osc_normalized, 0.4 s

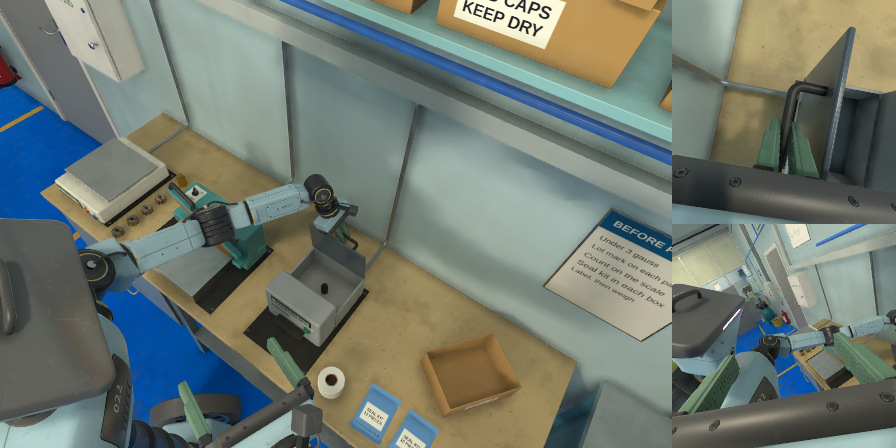R 342 -59 1520, -45 88 -13, 88 42 -21, 110. L 605 489 976, 37 -19 -91, -71 -69 -14, 10. Camera 427 -250 2078, 12 58 -81, 99 -15 3

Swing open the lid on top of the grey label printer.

[0.000, 0.000, 0.000, 0.000, 0.000, 0.000, -1.00, 0.028, 0.021, -0.010, -0.004, -0.008, 0.000, 0.63]
